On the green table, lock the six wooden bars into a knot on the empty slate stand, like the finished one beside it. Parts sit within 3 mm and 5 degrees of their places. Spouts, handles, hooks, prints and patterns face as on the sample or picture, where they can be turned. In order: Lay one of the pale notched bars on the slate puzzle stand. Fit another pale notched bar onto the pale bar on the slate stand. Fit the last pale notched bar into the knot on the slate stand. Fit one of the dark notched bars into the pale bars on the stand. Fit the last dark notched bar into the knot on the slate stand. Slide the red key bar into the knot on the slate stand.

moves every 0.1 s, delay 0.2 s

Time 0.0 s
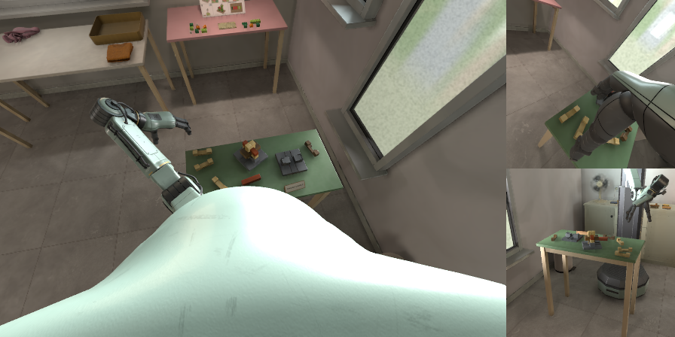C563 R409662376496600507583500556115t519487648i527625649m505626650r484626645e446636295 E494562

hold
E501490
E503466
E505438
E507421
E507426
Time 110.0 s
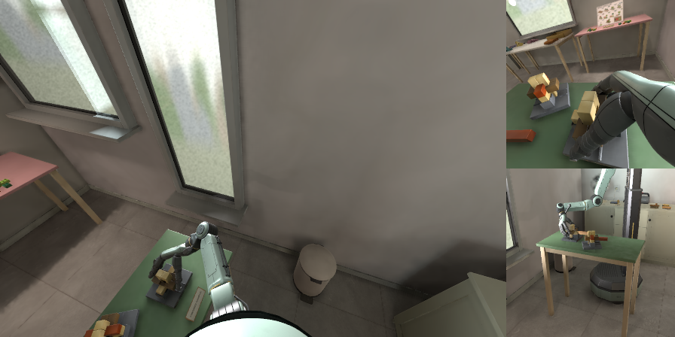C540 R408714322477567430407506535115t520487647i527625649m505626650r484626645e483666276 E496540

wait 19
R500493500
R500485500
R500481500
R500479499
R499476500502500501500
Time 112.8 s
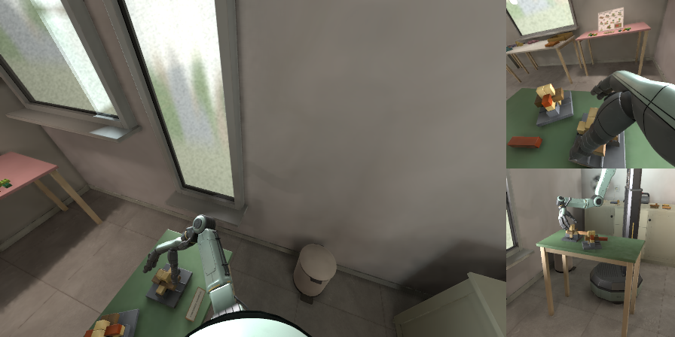C540 R407697321476571434407502535115t520487647i527625649m505626650r484626645e484667273 E496540

R496489485
R498497491
R499499497499499500500
hold
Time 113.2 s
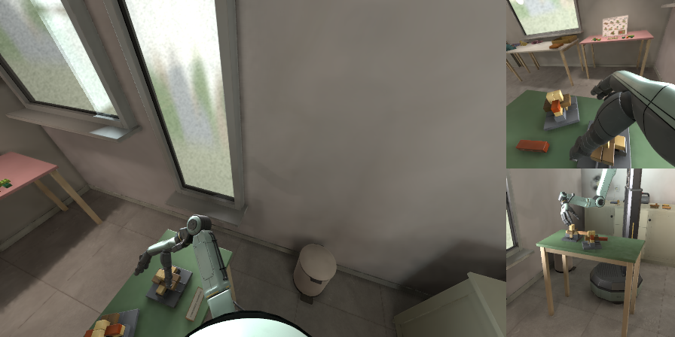C540 R406691316477573436406499533115t520487647i527625649m505626650r484626645e484668270 E496540

hold
hold
hold
Rm500498500
Ri498500500m500476498r500488502
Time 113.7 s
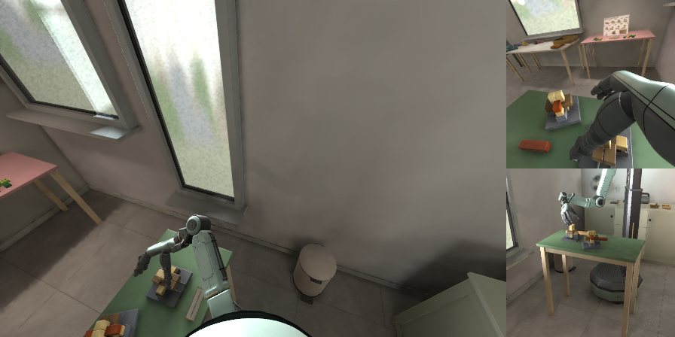C540 R405691316478573435405500532115t520487647i527625649m505626650r484626645e484668270 E496540

Ri495500500m500449482r500456495
Ri493500499m502437455r502428463
Rm503456451r503440442
Rm502481466r503473445
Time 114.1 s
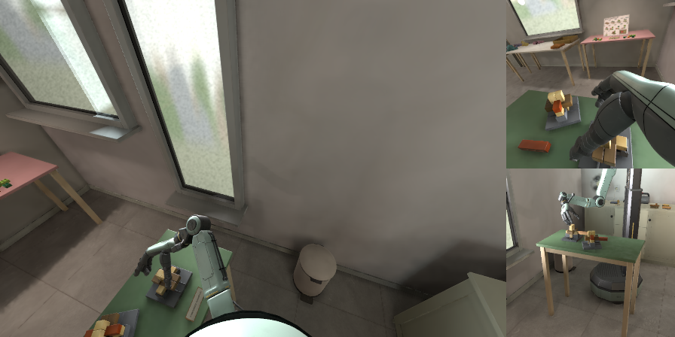C540 R405691316478573435405500532092t520487647i522625649m506571628r484575636e484668270 E496540

hold
Rm500498492
Rm500500494r500500497
hold
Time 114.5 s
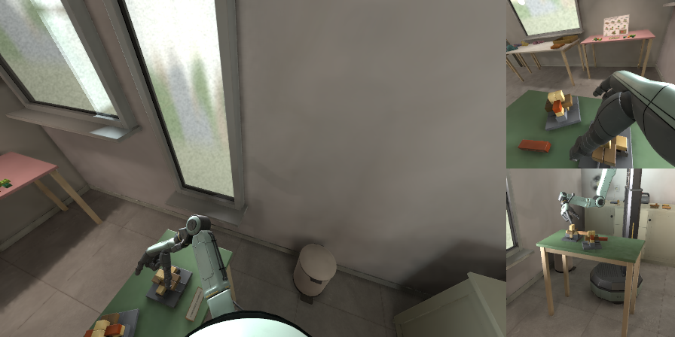C540 R405691316477573435405500532083t520487647i520625648m508552592r487548581e484668270 E496540

hold
R500502491501499500500t500505501i500493502
R501505481501498500500t500509501i500489502
R502508471502497501500t500511501i500487502
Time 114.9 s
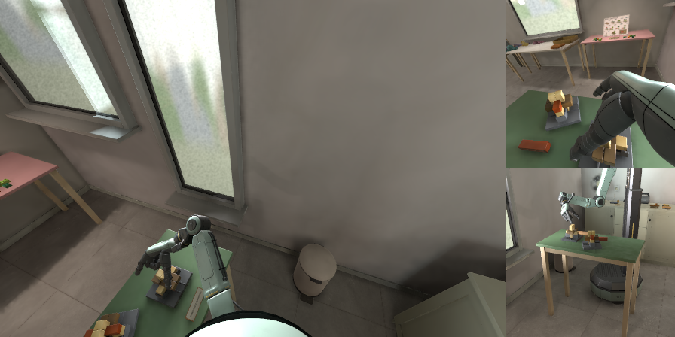C540 R405691314478573435405499532081t520488648i520624649m508553589r487548580e484668269 E496540

R502512464502496501500t499510500i499489500
R502518460502496500500t499510500i499489500
R503524460502496500500t500510500i500490500
R502529461501496500500t500511500i500490500
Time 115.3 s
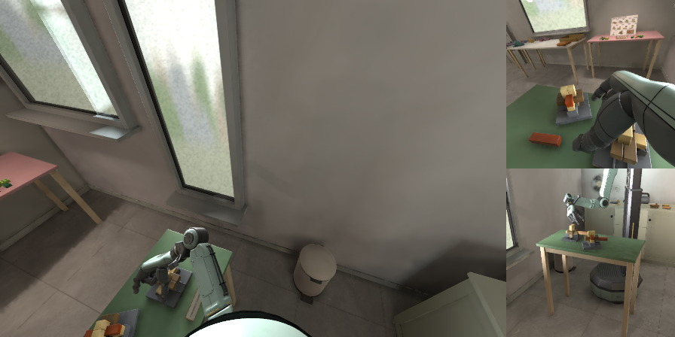C540 R406697299481575437404498527059t519502649i519607650m508553589r487548580e488671257 E496540

R500532463501497499500t500511500i500490500
R499533470501498499500t500511500i500489500
R497533476501498500500t500510500i500489500
R497527483t500510500i500495500
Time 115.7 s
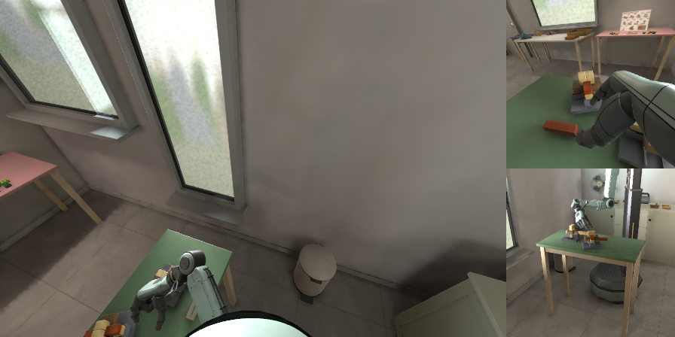C540 R407710284485577437402499522039t519516649i519594650m508553589r487548580e494673246 E496540

R498520489t500498500
R499510494500500500500t500502499i500494499m500500499r500500499
R500503498t500500499i500498500m500500501r499500500
Rt500505500i500499500m500500501r499500500
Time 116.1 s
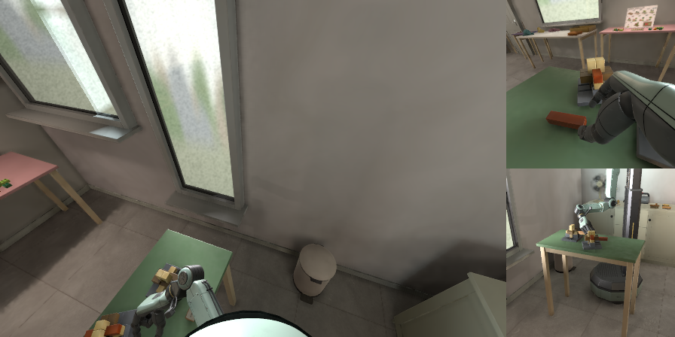C540 R406720278486577437402499520029t519522648i520586650m508552589r487548579e495673243 E496540

Rt500501500i500498500m500500501r500500501
Rt501506500i501493499m500500498r501500498
Rt500501500i499500500m500501500r501500500
R499503497t500501500i500502500m500500501
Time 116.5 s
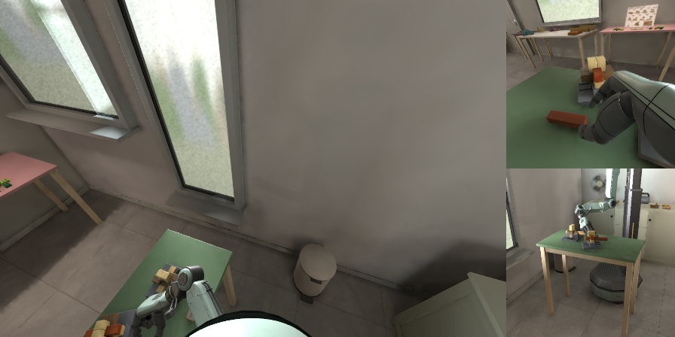C540 R406720278486577437402499520024t520525648i520584650m508552589r486548579e495673243 E496540

R498510494i499503500r500500501
R498513492i500501500
R499512492
R499511493
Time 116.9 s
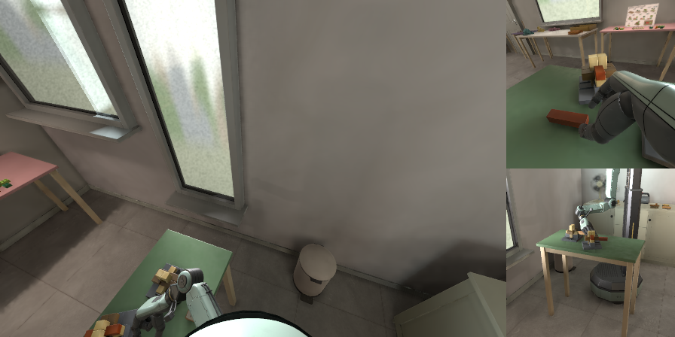C540 R405723276486577437402499520024t520526648i520586650m508552590r487548580e496673242 E496540

R499511493
R499509495
R499504497
hold
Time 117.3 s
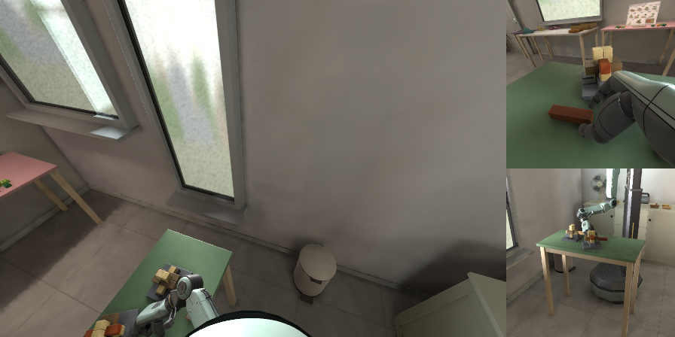C540 R404728273486577437402499520024t520526648i520586650m508552590r487548580e497673241 E496540

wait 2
Rt500502500i500497500
Rt500504500i500496500
Ri500495500
Rt499503500i500495500
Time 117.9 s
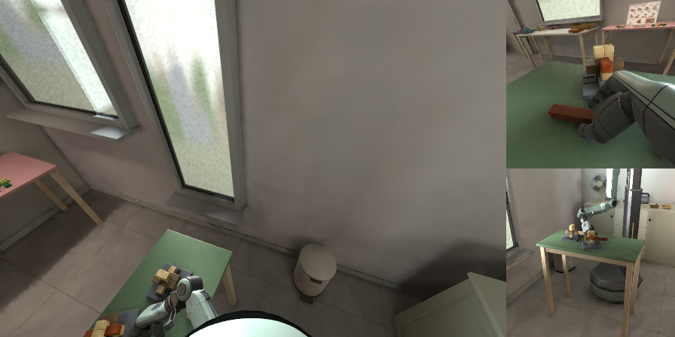C540 R404728273486577437402499520020t520529648i520583650m508552590r487548580e497673241 E496540

Rt499503500i500495500
Rt500503500i501495500
Rt500503500i500495500
Rt500503500i500495500
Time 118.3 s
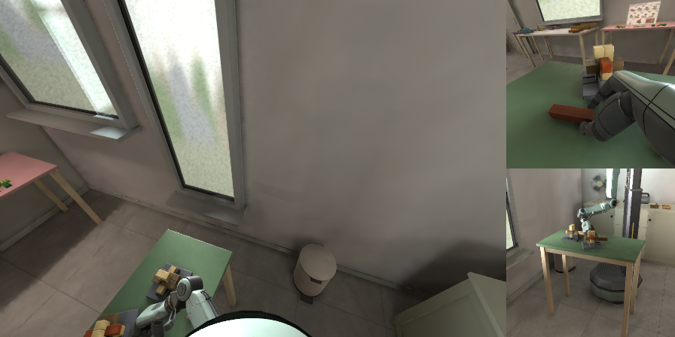C540 R404728273486577437402499520014t519532648i521577650m508552590r487548580e497673241 E496540

Rt500503500i500495500
Rt500502500
Rt501510498i502489497m500500497r500500498
Rt502518495i503482493m500499496r500500496
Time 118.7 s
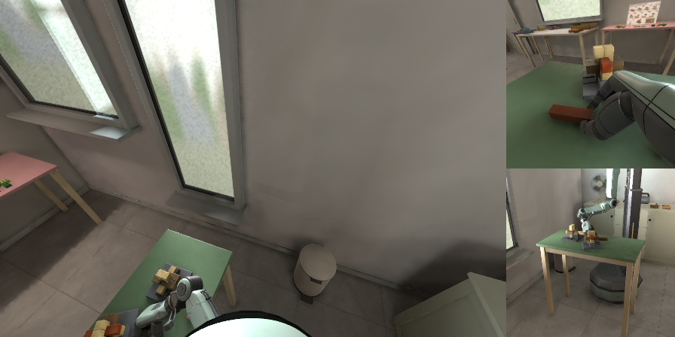C540 R404728273486577437402499520011t519533649i521574651m508552590r487548580e497673241 E496540

Rt502521493i504480492
Rt502523493i503479492m500500496r500500496
Rm500500496r500500497
Rm500500496r500500497
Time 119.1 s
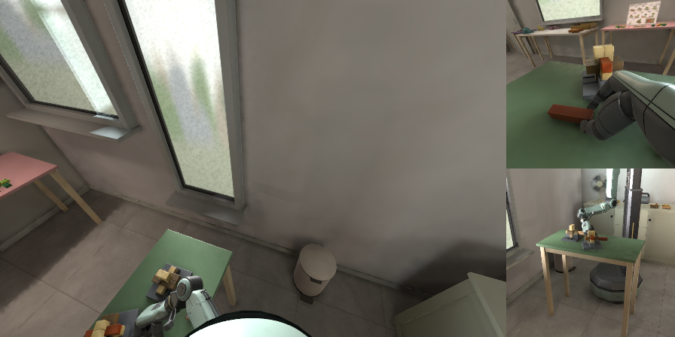C540 R404728273486577437402499520009t519534648i521573650m508552585r487548575e497673241 E496540

Rm500500496r500501497
Rm499498497r500497498
Rm499497497
hold
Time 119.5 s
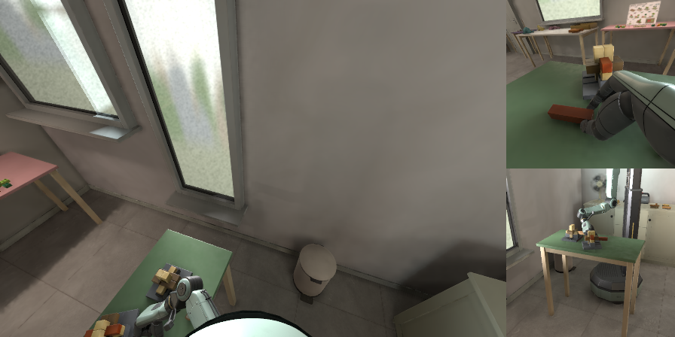C540 R404728273486577437402499520009t519534648i521573650m508551580r487548571e497673241 E496540

Rm500498498
hold
hold
hold
hold
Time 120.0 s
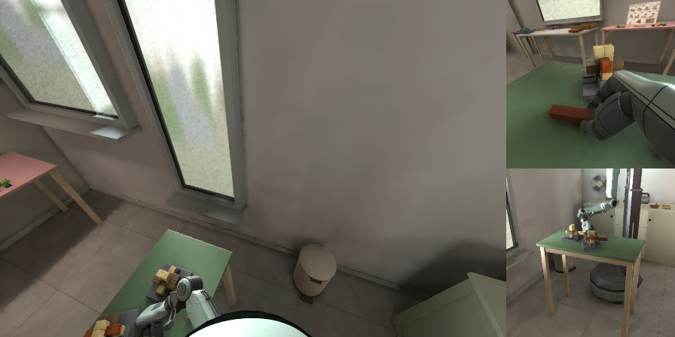C540 R404728273486577437402499520007t519534648i521573650m507548578r487546571e497673241 E496540

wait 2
R500492501
R500482504
R500474511
R499469519499500500500
R499465527499500501500
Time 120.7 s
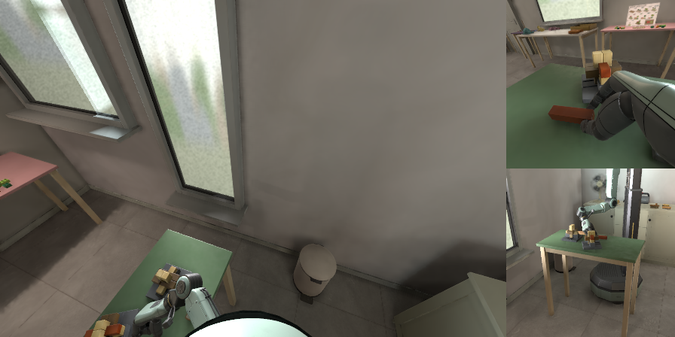C540 R404721275486577438402498521007t519534648i521573650m507548578r487546571e496673242 E496540

R500463533499500501500
R501463537499501501500
R502465539
R503469541499501500500
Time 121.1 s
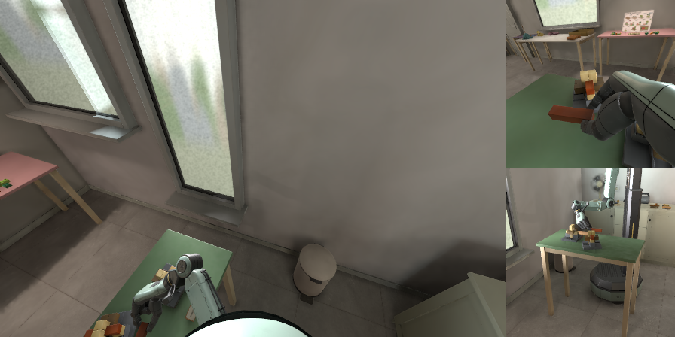C540 R404705289484576437402497522007t519534648i521573650m507548578r487546571e491672250 E496540

R504473543499502500500
R506477546499503500500
R509481548499503500500
R510486549499502500500
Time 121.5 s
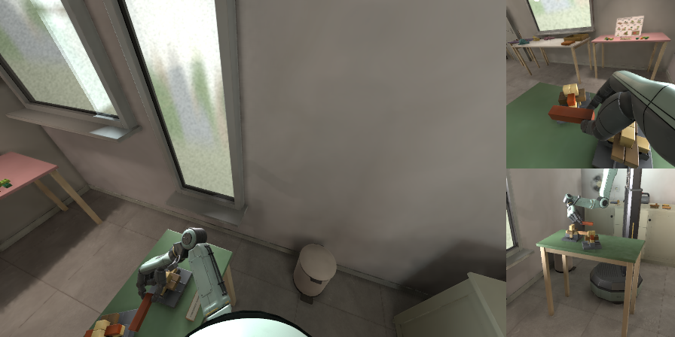C540 R407692311481575437403497526007t519534648i521573650m507548578r487546571e485669265 E496540

R511490549499503499500
R512495550499503499500
R512499550500503499500
R512504550500504499500
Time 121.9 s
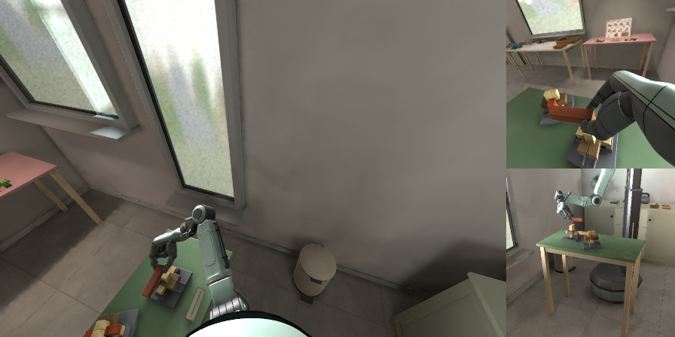C540 R411688330479574436404498529007t519534648i521573650m507548578r487546571e482663282 E496540

R512511547501504499500
R510523537502503498500
R506534526503503498500
R502536513503503498500
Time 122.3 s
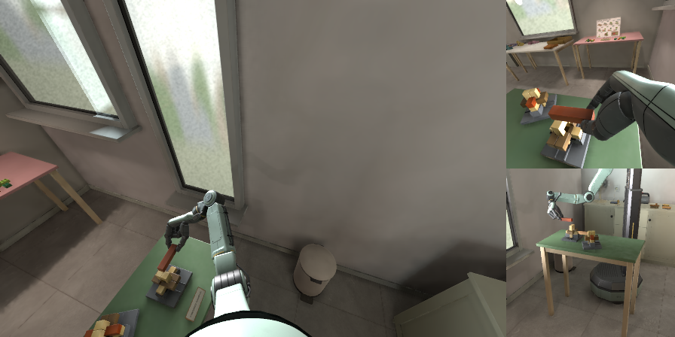C540 R416694350477574437406499534007t519534648i521573650m507548578r487546571e482655296 E496540

R499531504503502498500
R499523500503501498500
R499516499
R500509499
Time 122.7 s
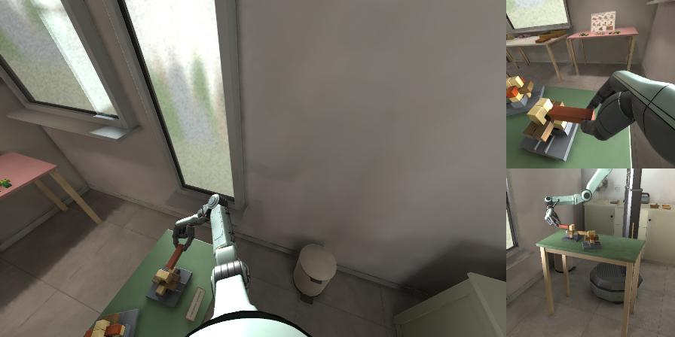C540 R417708354478577440407501536007t519534648i521573650m507548578r487546571e482653299 E496540

R500503500
hold
hold
R500502499498500500500
R500504498496501500500
